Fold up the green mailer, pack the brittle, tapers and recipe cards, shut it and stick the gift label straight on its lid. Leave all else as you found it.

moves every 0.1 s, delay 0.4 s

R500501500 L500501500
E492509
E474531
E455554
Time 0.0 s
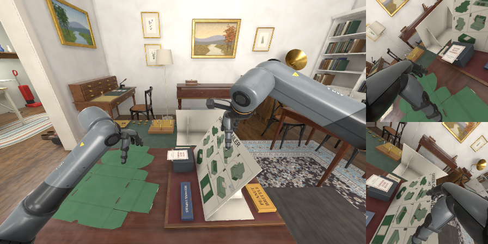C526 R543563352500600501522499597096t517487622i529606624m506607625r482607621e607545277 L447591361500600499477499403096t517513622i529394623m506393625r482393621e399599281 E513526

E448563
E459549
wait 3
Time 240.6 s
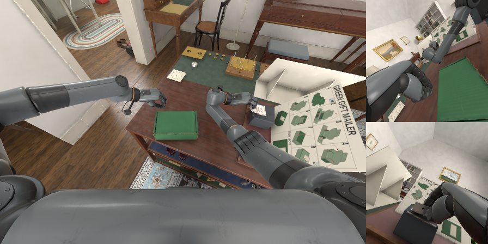C558 R597634369576564500563426477000t517544622i524554624m506557624r487556620e562604289 L475632356536593513413538469000t516460623i524449625m506450624r487449621e389555283 E500558

R502493499
hold
hold
R489502498500492500500e499510487
R478502494500484500500e499519473 L500502500
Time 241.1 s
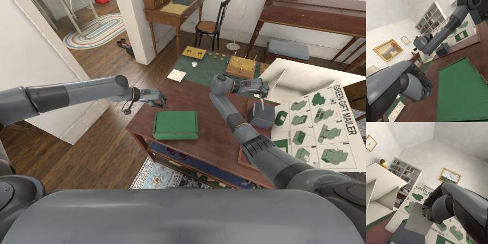C558 R600615368576565500563426477000t517543622i524554624m506557624r487555620e567606286 L475631356536593513413538469000t516460623i524449625m506450624r487449621e389555283 E500558

R472502490500482500500e501520469
R471502490500482500500 L500502499
R470503491500482500500 L500503500
R469503492500482500500
R467503491500482500500 L500502500
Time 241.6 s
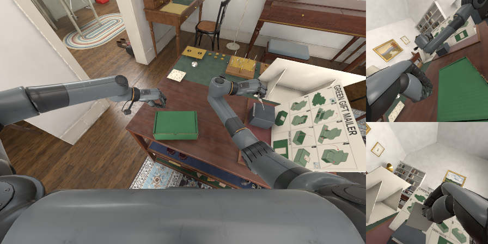C558 R593616366575565511566426487000t517543622i524554624m506557624r487555620e567612277 L475632356535593513413538469000t516460623i524449625m506450624r487449621e389555283 E500558

R466503490501482500500 L500502500
R465502490501483500500 L500502500
R464502491500483500500 L500502500
R464503491500482500500 L500503500
R464504490500482500500t502512496m500493497r500499500e510502485
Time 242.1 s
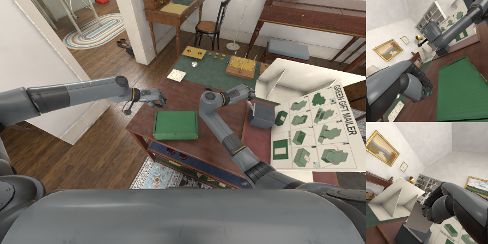C558 R576616362567565536566426510000t517543622i524554624m506557624r487555620e570618262 L475633356536593513413538469000t516460623i524449625m506450624r487449621e389556283 E500558

R464503490500482500500 L500502500
R463502490500482500500 L500502500
R463503490500482500500 L500503500
R463503491500482500500
R464503491500482501500 L500502500500501500500
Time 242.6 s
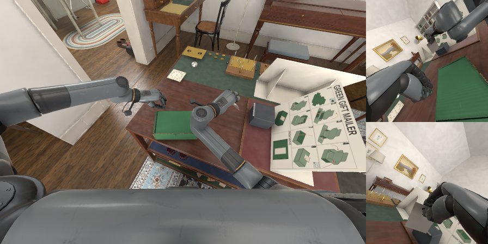C558 R555617357551564557559426531000t517543622i524554624m506556624r487555620e574620253 L475633356536593513413538469000t516460623i524449625m506450624r487449621e389556283 E500558

R464502491500482501500e509498497 L500502500
R465503491500482500500e510497499 L500503500
R465503492500482500500e509497500
R466503492500482501500e509497501 L500502500
R467502492500482501500 L500502500
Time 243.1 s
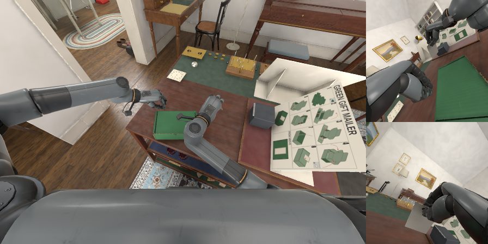C558 R534618352529564571545426549000t517543623i524554624m506556624r487554620e578620249 L475634356536593512412538470000t516460623i524449625m506450624r487449621e389557284 E500558

R469502492500482500500 L500503500
R470502493500482500500
R471502494500482501500 L500502500
R472503494500482501500 L500502500
R474502495500481500500e514492511 L500503500
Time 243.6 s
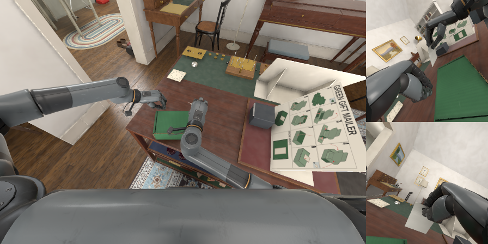C558 R514619348504565576526426562000t517543623i524554624m506556624r487554620e582618249 L475635356536593512412538470000t516460623i524449625m506450624r487449621e389558284 E500558

R478502495500483500500e514491512
R488502497500490501500
R496501499500496501500 L501501500
hold
L500501500
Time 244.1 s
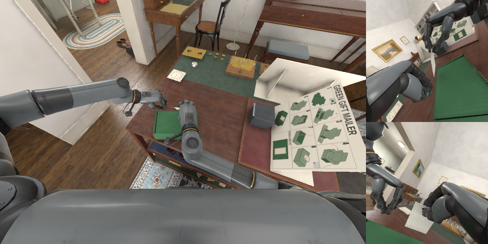C558 R498620345478565573504426567000t517543623i524554624m506556624r487554620e588615254 L475636356536593512412538470000t516460623i524449625m506450624r487449621e390558284 E500558

R500503501500501501500
R500514503500505504500t503512495i499489496m500493496r500499500
R499523504500508507500
R499517502500506505500
hold
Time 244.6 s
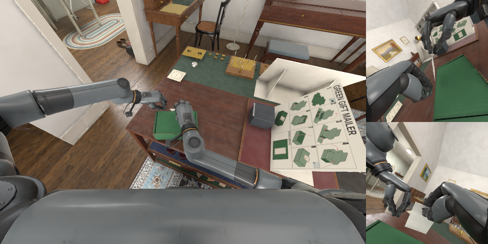C558 R495620344473564572500426567000t517543623i524554624m506556624r487554620e589615254 L475636357536593512412538470000t516460623i524449625m506450624r487449621e390558284 E500558

R500502500
hold
hold
R500502502500498500500
R500504504500496500500 L502501500
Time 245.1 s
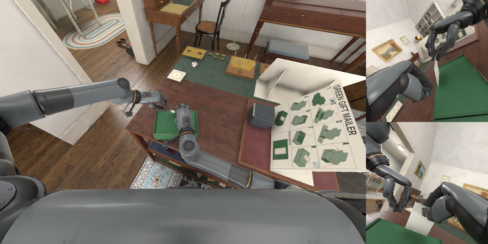C558 R495626345475563574511426566000t517543622i524554625m506556623r487553620e585617253 L476636356536593512412538470000t516460623i524449625m506450624r487449621e390558284 E500558

R500508503 L516503501
R500512500 L531505502
R501514494 L538506502499500500500e519495523
R501514489 L537507501e521493524
R500516486 L530513498
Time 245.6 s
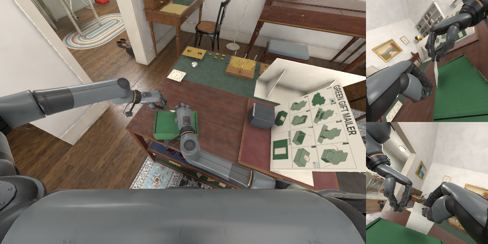C558 R495627346473563573509426567000t517543622i524554625m506556623r487553620e586616254 L476636357536593512412538470000t516460623i524449625m506450624r487449621e390558284 E500558

R500519485 L522520495
R499521487 L511519496
R500520490t502509497i499492497m500495498r500499500 L503516498
R500513494t500503499i500497499m500498499r500499500 L499515500
Rt500499500i500501500m500501500r500501500 L500514500
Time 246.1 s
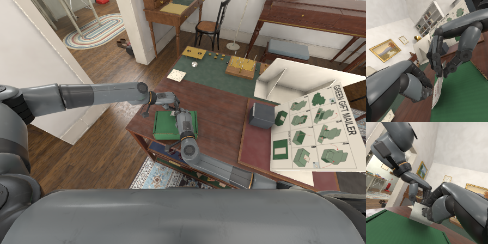C558 R495635341472562573509426567000t517543622i524554625m506556623r487553620e586616250 L495641356535593511412537470000t516460623i524449625m506450624r487449621e400560296 E500558

Rt500499500i500501500r500502500 Lt501493498i500505498m500501499
Rt500498500i500502500m500502500r500503500 L500510500t502485494i499511495m500504497
Rt501498500i500503500m500503500r500504500 Lt503476489i499516493m500508496
R500502501t501493500i501507500m500506500r499507500 Lt503478489i499516492
R500503496t501487500i501510500m500510501r499509500 Lm500507496
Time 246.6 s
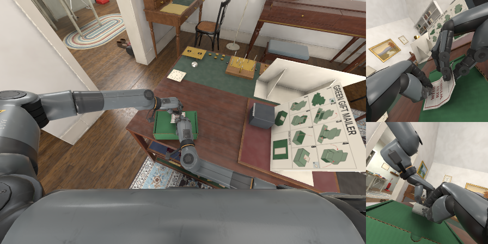C558 R495641338472562573509426567000t517541623i524555625m506557624r487553620e586617250 L497647356536593512412538470000t517458622i524448625m506449625r487449621e402565296 E500558

R500504491t501485500m500507501r499509501
R499503486t501488500m500503501
R499502482t502491500i500502500e505499493 L499506500
R499500480
R499495479 L498506501500500501500t504481491i499518492
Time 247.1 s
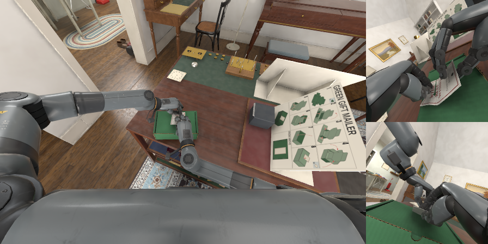C558 R495642337472563573509426567016t516531623i525563625m506565624r486563620e586617249 L497647356536593512412538470000t516454621i524447625m506450624r487449621e402565296 E500558

R500484478t501499500
R500475479
R500483488t500502501
R500496497t499503501
Rt499504501 Lt503485492i499516493m500507497
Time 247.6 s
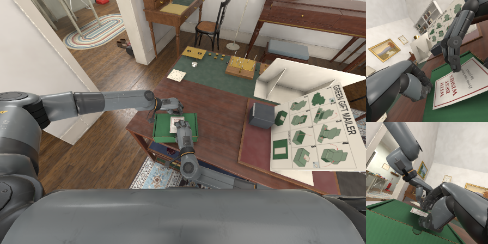C558 R495641329472562573509426567028t518521623i525566625m506566625r486567621e588616245 L497648356536593512412538470000t516453620i524447625m506449624r487449621e402565296 E500558

Rt499504500 Lt502492496i499511496m500504498
Rt499504500 Lt501500499i499506498m500502499
R500501501 Lt500506501i500503499m500500501
Rt500503500 Lt500501499i499506498m500502499
Lt501491495i499512496m500505498
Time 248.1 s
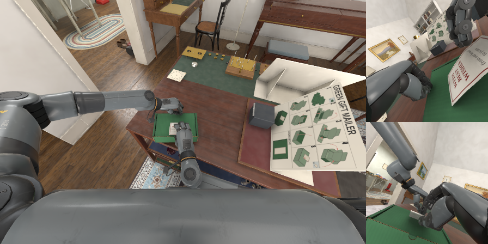C558 R495634322472563573509426567026t517524624i525566625m506566625r486567621e590616241 L497648356536593512412537470000t516452620i524447625m506449624r487449621e402565296 E500558

Rt500501499 Lt502482491i499516493m500508496
Lt502483491
Li499515493
Rt500499500 Lt503483491i499515493
Lt504482492
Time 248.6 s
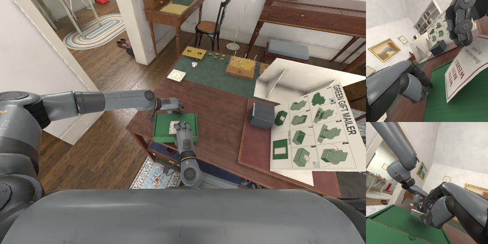C558 R495634322472563573509426567021t517528624i525566625m506566625r486567621e590616241 L497648356536593512412537470000t517454619i524447625m506449624r487449621e402565296 E500558

Rt500499500 Li499516493
Rt500499500
Rt500499500 Lm500508496
Lt504482492
Rt500499501 Li499518492
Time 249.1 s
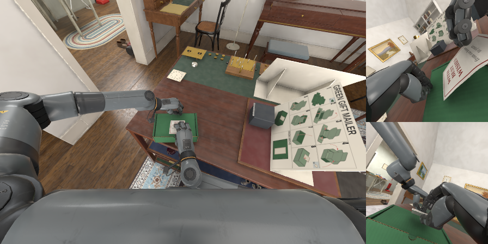C558 R495634322472563573509426567021t517528623i525566625m506566625r486567621e590616241 L497648356536593512412538470000t516453619i524448625m506449624r487449621e402565296 E500558

L499502501
L499489501
R500502503 L499476500t504482491
R500502510500499500500t501500500 L497476494500502500500
R499502518 L494486487500504500500
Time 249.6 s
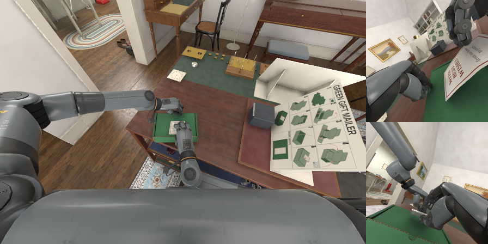C558 R495634322472563573509426567023t516527624i525566625m506566625r486567621e590616241 L497648356535593512412537470000t516452620i524447625m506448625r487449621e402565296 E500558

R499503523500499500500 L492491485500504500500e489491491
R499504523500499500500t500501499 L492493487500504500500e490490492
R499508514 L495496492
R500510504 L499499497i499517492
R501510498 Lt503489494i499513494m500506497
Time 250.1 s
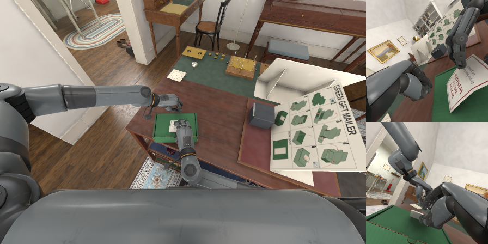C558 R495634328471563573508426567023t517526624i525566625m506566625r486567621e589616245 L495638352536593511411537473000t516452620i524447625m506449625r487449621e397557293 E500558

R501511497 L501503499t502496498i499508497m500503499
R500511497 L500512493t500504501i500503499m500501500
R499510497 L500522487t500506501i500502500m500500501
L500524488i500502500m500499500
R500503499 L500522493
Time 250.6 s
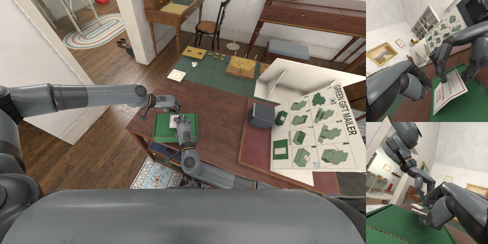C558 R495638333471563572507426567022t517527623i525566625m506566625r486567621e588616247 L493636349536593510410537476000t516453620i524447625m506448625r487449621e396555292 E500558

L500516498m500500499
Rt499499501 L500510500
L500509500t501497499i500504498m500502499
L499510499t502487495i499510495m500505497
L500509499t504478490i499516492m500508496
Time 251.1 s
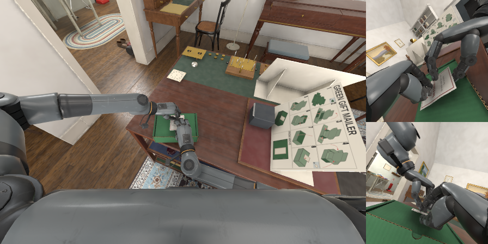C558 R495641332471563572507426567022t517527623i525566625m506566625r486567621e588616246 L493646344536593510410537476000t516458621i524447626m506448625r487449621e396563291 E500558

Rt500501500 Lm500509496
Rt500501499 Lt504481491
Li499516493
Rt500501499
Lt505481491
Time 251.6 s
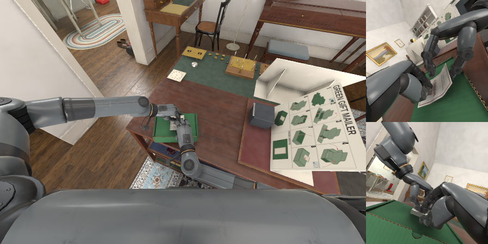C558 R495641332471563572507426567024t516526624i525566625m506566625r486567621e588616247 L494648345536593510411538476000t515454620i524449624m506448624r487449621e396564290 E500558

R500501500
R500501498
R500502496 Lt504484493i499514494m500507497
R500502496t501501500 Lt503492496i499509496m500505498
R501502495 Lt502499499i500505498m500502499
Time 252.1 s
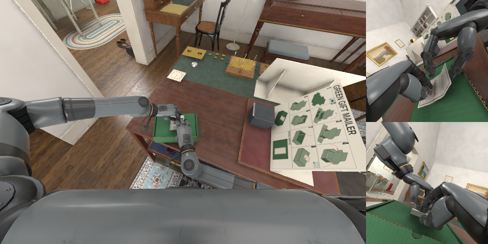C558 R495641332471562572507426567023t516527623i525566625m506566625r486567621e588616247 L494648345536593511411538476000t515453620i524449625m506448624r487449621e396564290 E500558

R501501493 Lt501505501i500501500m500500501
R501501495 Lt502495498i499507497m500503499
R500502496t500499500 Lt503485494i499514494m500506498
R500503496 Lt504480491i499517492m500508497
R500502495
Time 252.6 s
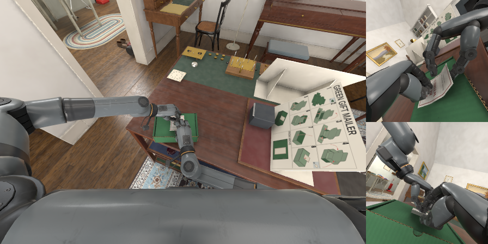C558 R495641330471562572507426567022t517528623i525566625m506566625r486567621e589616245 L494648345536593511411538476000t515454620i524448625m506448624r487449621e396564290 E500558

R500501495
R500502495 Lt505481491m500508496
R500502496 Li499516492
Lm500509496
hold
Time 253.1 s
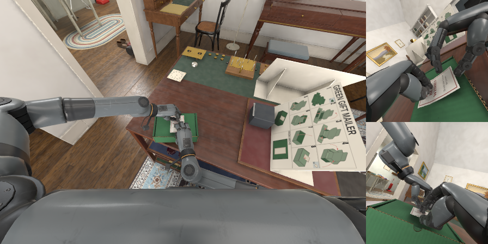C558 R495641327471562572507426567023t517527623i525566625m506566625r486567621e589616244 L494648345536593511411538476000t515453620i524449625m506448624r487449621e396564291 E500558

hold
Lt504485493i499514494m500507497
Lt503492497i499509497m500505499
Lt502500500i500505499m500502500
hold
Lt503489495i499512495m500505498
Lt504481491i499517492m500508497
Li499517492
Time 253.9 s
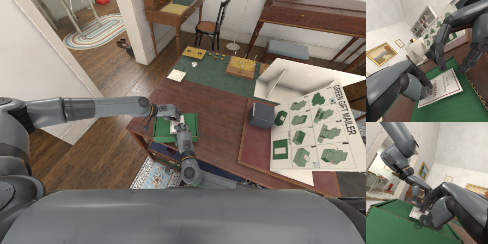C558 R495641325471562572507426567023t517527623i525566625m506566625r486567621e589616243 L494648345536593511411538476000t515453620i524447625m506448624r487449621e396564291 E500558

R500500500 Lm500508496
R500491493e505498498 Lt505481491m500509496
R503482487t500498500i500503500m500503500r500503500 L499507500
R517477486t500492500i501508500m500509500r499509500 L499500500
R532477488t500487500i501513500m500514500r499511500 L501494501
R540476489t500483500i502516500m500515500r499512500 L510494508
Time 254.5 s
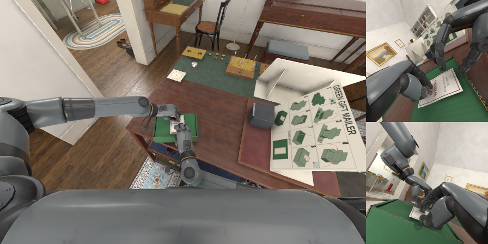C558 R495640324471562572507426567023t517527623i525566625m506566625r486567621e590616243 L494648345536593511411538476000t515453620i524449625m506448624r487449621e396564291 E500558

R541477489t500482500i502518500m500516500r499514500 L517499513e515494516
R543479493t500481500i502517500m500518500r499516500 L513507510
R545482499t500485501i502517500m500519500r498520500 L504513505
R545483501t500486498i501512499m500517499r498517500 L499511501
R545483501t500490498e535444500 L497507500t504488495i499512495m500506498
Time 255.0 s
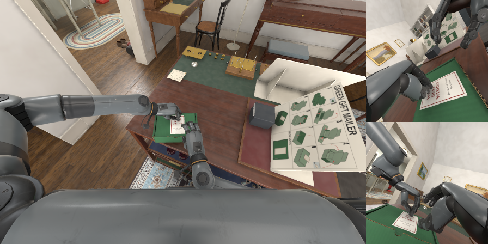C558 R507628317471563572507426567048t517515624i526579625m506579625r485578621e603608236 L495646346536593510410537476000t515452620i524449625m506448625r487449621e397562292 E500558

R545484503i500504499r499507499e531438503 L499501500t502496498i499507497m500504499
R542485504m500502500e524436504 L496495500t501504501i500502499m500502500
R525491502r500502500 L480494500t501506501i500501500m500501500
R508497499500501500500 L465498499
L472507499
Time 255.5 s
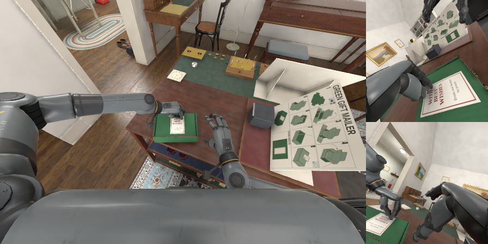C558 R534616316470563572507426567096t517489622i528600625m506606624r482604621e626576234 L498647349536593510410538476000t515453620i524448625m506447625r487449621e400564295 E500558

L489513500
L500511501
Lt501498500i500504498m500501499
R501503502 L502501501t502488495i499511495m500505497
L501495499t504479490i499516492m500507496e498487503
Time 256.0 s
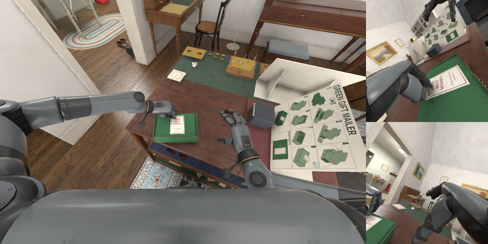C558 R543612316470563572507426567096t516487622i529604624m506607624r482607621e630566235 L488647349536593510410537476000t516457621i524448625m506448625r487449621e395565288 E500558

L501494490m500508496e495484500
L500498479t504480491i499515493
L500500474
L500502476t505481492i499516493
L500509486
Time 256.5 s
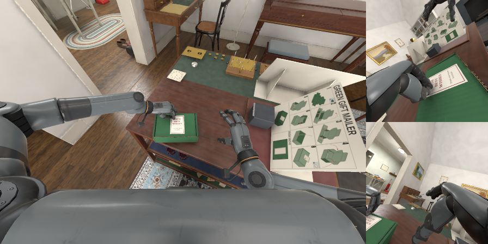C558 R542612316471563572507426567096t516487622i529604624m506607624r482607621e630566234 L488646348536593510410537476000t515454620i524449624m506449624r487449621e394563287 E500558

L500514496t505481491
L500511500t504484492i499514493m500508496
L499506500t503492496i499510496m500504498
L499499501t501500499i500505498m500502499
L503493501t500506501i500501500m500500501
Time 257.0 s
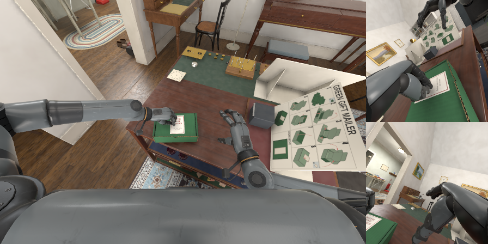C558 R542612316471563572507426567096t516487622i529604624m506607624r482607621e629566234 L488647338536593510410537476000t515452620i524448625m506448625r487449621e391562285 E500558

L521493501
L535499500t500504501
L527507500
L510513501
L500511500
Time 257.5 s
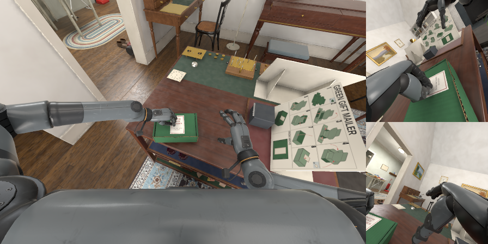C558 R543612316471563572507426567096t516487622i529604624m506607624r482607621e630566234 L490646338536593510410537476000t515456620i524447625m506448625r487449621e393559288 E500558

L497506499t501498500i500504499m500502499
L498500500t502488496i499510496m500506497
L499494497t504479490i499517492m500510495
L500493484t504479490
L500499470
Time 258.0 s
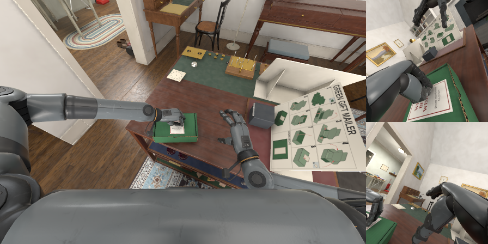C558 R542612316471563572507426567096t516487622i529604624m506607624r482607621e629566235 L499648338536593510410538476000t515456620i524447625m506447626r487449621e398559294 E500558

L500507476
L499513492t505481491
L500511500t506480491m500509495
L500505501
L500498501499500500500t505481491m500508496
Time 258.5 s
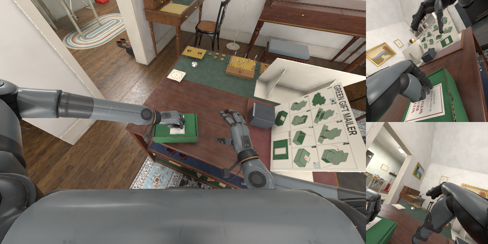C558 R542612316471563572507426567096t516487622i529604624m506607624r482607621e629566234 L499646329536593510410537476000t514453620i524450624m506448625r487449621e398552295 E500558

L497492501t503488494i499511495m500506497
L481493500t502496497i499506497m500504498
L464499500t501504501i500502500m500501500e468513462
L470508499t501506501i500501500e477517469
L488513499i500501500e493513488
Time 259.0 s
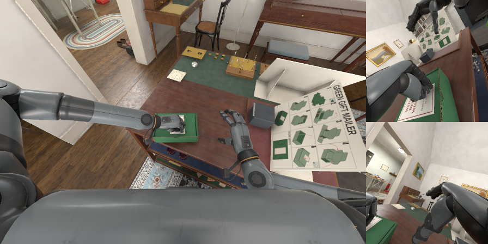C558 R542612316471563572507426567096t516487622i529604624m506607624r482607621e629566234 L499647329536593510410537476000t515453620i524449625m506448625r487449621e398552294 E500558

L499511501e500507498
L502507501t501498499i500501499m500501499e500501500
Lt502488495i499508496m500505497e500501500
Lt504478490i499514493m500507496
Li499513493
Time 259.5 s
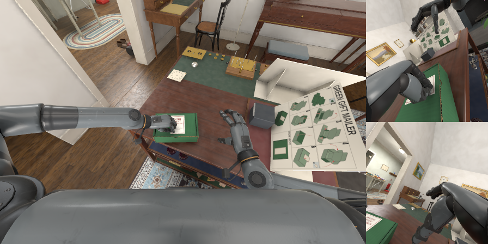C558 R543612316471563572507426567096t516487622i529604624m506607624r482607621e630566235 L489648329537593510411538476000t515457620i524449625m506448625r487449621e390559284 E500558

Lt505479491m500507496
L500504501i499512493
L500493501
L498481501t505482492i499513494m500508497r500499500
L483475499t504499501i500498500m500495501r499487503
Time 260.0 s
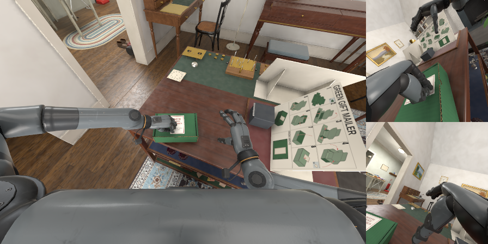C558 R543612316471563572507426567096t516487622i529604624m506607624r482607621e630566234 L488648329536593510411538476000t514455620i524451624m506448624r487449621e389559283 E500558

L466475496t501528507i503467504m500467504r497463504
L457475495t498551504i505452501m500454501r495450500
L456476495t501551502m500456498e483480463
L457477497500501501500t502536496i503472495
L459476498t503518496m500488497r499492498
